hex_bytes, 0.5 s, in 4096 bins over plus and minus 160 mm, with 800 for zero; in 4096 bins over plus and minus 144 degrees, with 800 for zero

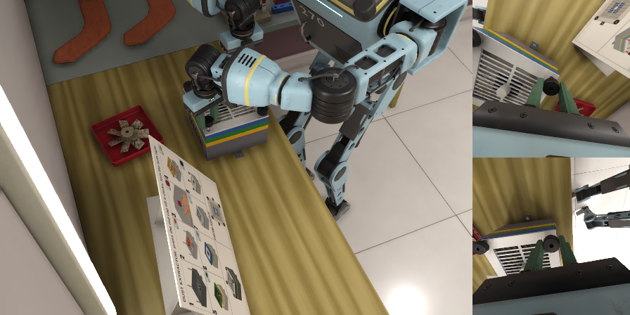R 17 1075 1116, 0 100 0, 89 0 45, 30. L -73 1076 904, 0 100 1, -77 0 -63, 30. Base. Camera 1240, 0 81 59, 100 0 0

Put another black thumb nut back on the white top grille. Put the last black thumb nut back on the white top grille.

8027F98F77FF8017EBFFC8008088EC8018007F6FFF800800800
